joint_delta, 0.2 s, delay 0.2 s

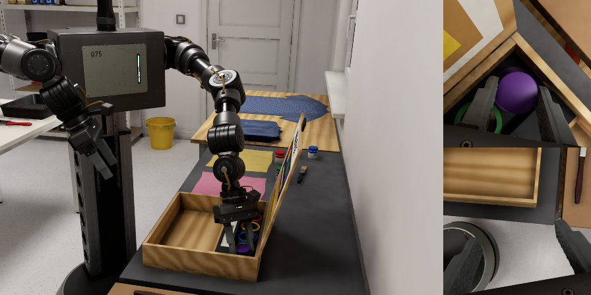R joints 116 38 -122 113 -39 8 102, 539 -160 275, 19 43 -88, 91 -42 -1, 80. L joints 82 2 -116 42 -47 -3 130, 746 113 70, 42 -5 -91, -12 -99 0, 41. Torso joints 735. Base. Camera 1540 -438 693, -80 49 -34, 51 86 2

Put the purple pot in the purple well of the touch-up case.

R500500500500500501500500 L488495496485510501495495 B500500500
